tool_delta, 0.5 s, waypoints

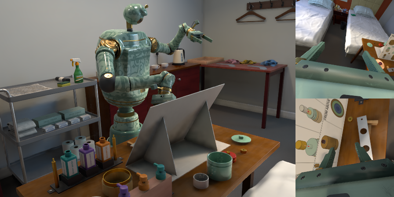R 48 419 1147, -17 78 -60, -89 15 44, 58. L 393 104 1800, 62 40 -67, -73 0 -68, 110. Base. Camera 534, -1 27 96, 100 4 0

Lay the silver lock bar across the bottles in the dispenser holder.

R479567527480501499500 L500500500 B500500500
